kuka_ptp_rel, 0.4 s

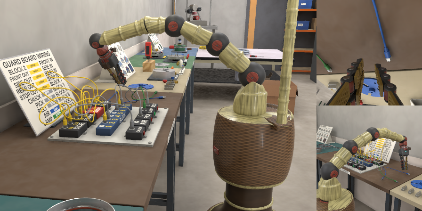R joints 25 49 8 50 -26 92 -75, 626 -408 931, -46 -27 -85, 75 -62 -21, 24. Torso joints 91. Base. Camera 851 1497 1322, -22 -94 -27, -97 23 1

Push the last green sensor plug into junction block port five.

PTP_REL {A1 -2.44, A2 -16.83, A3 7.14, A4 19.22, A5 -5.19, A6 -7.33, A7 1.26}
